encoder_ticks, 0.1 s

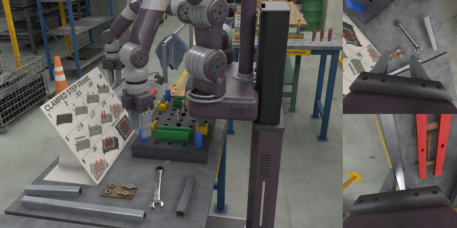R joints 7 49 14 70 0 47 -96, 557 -254 87, 0 0 -100, -100 2 0, 25. L joints 49 -4 29 125 0 30 0, 230 378 172, 0 -1 -100, -75 66 0, 55. Torso joints 725. Base. Camera -87 1291 643, 22 -89 -40, -97 -22 -3
2133,2610,2202,2844,2044,2584,956,25,2600,2004,2381,3465,2053,2393,2044,55,725,0,0,2048

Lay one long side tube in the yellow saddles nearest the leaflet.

2132,2599,2204,2854,2044,2583,951,15,2601,2004,2382,3466,2053,2392,2042,55,725,0,0,2048
